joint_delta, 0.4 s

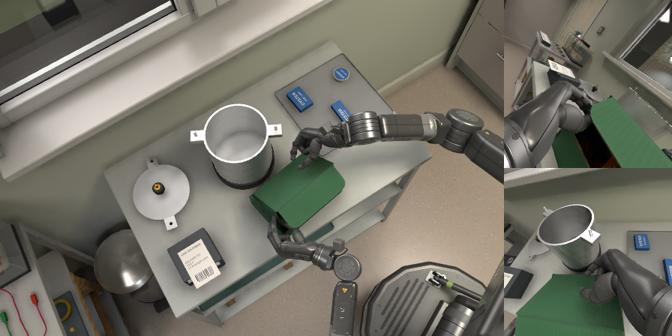R joints 71 26 -47 92 46 -76 92, 642 -53 164, 13 71 -70, 88 -41 -25, 13, tips 14 27 124, 15 66 126, 7 43 74, -10 40 66, -22 39 60. L joints 45 30 -60 110 -35 -73 155, 603 106 110, 86 -47 -20, -49 -86 -11, 0, tips 15 -38 124, 23 -53 124, 7 -52 125, -10 -43 56, -22 -42 51. Torso joints 191. Base. Camera 366 349 1294, 30 -26 -92, -81 -58 -10

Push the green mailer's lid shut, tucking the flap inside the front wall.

R512458487449534491458501t500500500i500500500m500500500r500500500l500500500 L501500499498505500496501t501490497i499504499m500502499r500501500l500500500 B500500500
